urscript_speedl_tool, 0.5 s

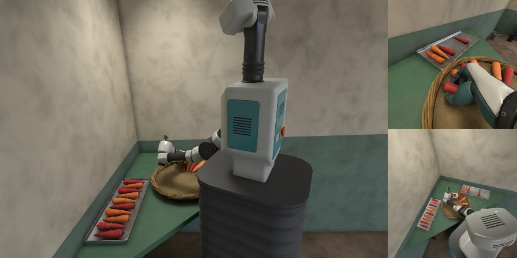R -114 663 1217, -13 88 45, 96 0 29, 18, tips 16 24 124, 15 69 125, 6 45 63, -10 42 56, -22 42 51. Base. Camera 717, -2 34 94, 100 5 0

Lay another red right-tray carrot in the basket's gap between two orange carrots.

speedl(in_tool([0.002, -0.001, -0.006, 0.00, 0.00, 0.00]), a=5)
rq_move(203)
set_thumb([0.000, 0.000, 0.000])
set_index([0.000, 0.000, 0.000])
set_middle([0.000, -0.002, 0.014])
set_ring([0.000, -0.002, 0.010])
set_little([-0.001, -0.003, 0.007])
set_base([0.000, 0.000, 0.000])
